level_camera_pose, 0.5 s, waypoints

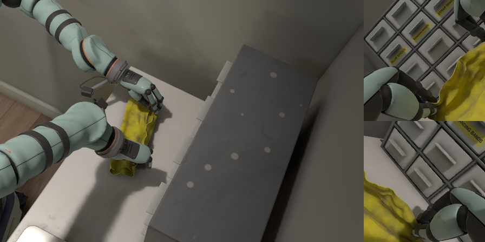R 23 834 355, 8 99 7, 97 -7 -23, 0, tips 13 33 105, 18 40 105, 5 41 106. L 56 832 498, 56 76 -32, -70 65 30, 0, tips 14 -33 105, 20 -43 106, 4 -38 105. Camera 874, 13 86 49, 99 -14 0
R506709339508599507597493477000t500500500i500500500m500500500 L514708375556576468430565530000t500500500i500500500m500500500

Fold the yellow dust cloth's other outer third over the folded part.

R505704339515599505596486477000t501520492i498488494m499493496 L513705375558575468431566530000t501481492i497513494m500505497
